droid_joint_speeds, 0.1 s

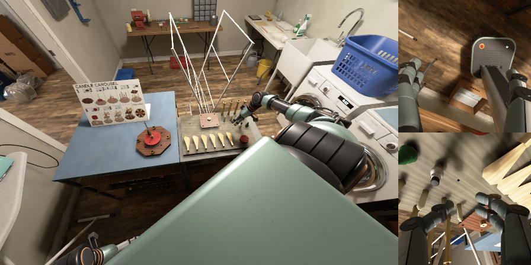R joints -13 64 73 85 -57 -123, 410 -595 910, 30 17 -94, -18 98 12, 33, tips 0 -25 146, 12 24 147, -12 24 147. L joints -35 5 138 2 -102 92, 225 255 924, 0 4 -100, -3 -100 -4, 126, tips 0 75 145, 12 -74 147, -12 -74 147. Torso joints 846. Base. Camera 108 -46 1597, 45 -35 -82, -61 -79 0

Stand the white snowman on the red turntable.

[-0.16, 0.15, -0.35, 0.47, 0.12, -1.21, 0.73, 0.000, 0.000, 0.000, 0.000, 0.000, 0.000, 0.000, 0.000, 0.000, 0.00, 0.01, 0.00, 0.01, 0.00, 0.01, 0.00, 0.000, 0.000, 0.000, 0.000, 0.000, 0.000, 0.000, 0.000, 0.000, 0.000, 0.000, 0.000, 0.00]
